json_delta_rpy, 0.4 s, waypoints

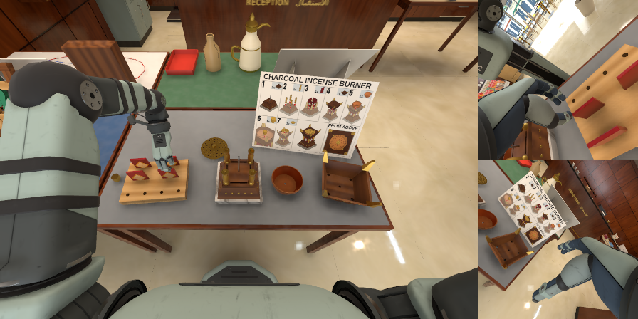R 305 -472 418, 0 0 -100, 100 0 0, 81, tips 13 -11 103, 20 89 104, 5 90 105, -9 34 55. L 471 243 129, 0 -1 -100, 98 18 0, 22, tips 13 -22 104, 20 -56 105, 5 -57 105, -8 -34 56. Base. Head 0 55. Camera 126 -1 656, 57 0 -82, 0 -100 0

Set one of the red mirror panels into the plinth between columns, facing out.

{"right": {"position": {"x": -0.3, "y": 0.3, "z": 0.1}, "thumb": {"thumb_x": -0.1, "thumb_y": 0.3, "thumb_z": 0.1}, "index": {"index_x": 0.1, "index_y": 0.1, "index_z": 0.0}, "middle": {"middle_x": 0.1, "middle_y": 0.0, "middle_z": 0.0}, "ring": {"ring_x": 0.0, "ring_y": 0.0, "ring_z": -0.1}}, "left": {"position": {"x": 1.5, "y": 13.7, "z": -31.3}, "rotation": {"roll": 0.6, "pitch": -0.4, "yaw": -5.5}, "thumb": {"thumb_x": 0.0, "thumb_y": -0.9, "thumb_z": 0.0}, "index": {"index_x": 0.0, "index_y": 0.1, "index_z": 0.0}, "middle": {"middle_x": 0.0, "middle_y": 1.0, "middle_z": 0.0}, "ring": {"ring_x": 0.0, "ring_y": 0.0, "ring_z": 0.1}}, "base": {"forward": 0.1, "left": 0.1, "turn_left": 0.0}, "head": {"pan": -0.1, "tilt": 0.0}}
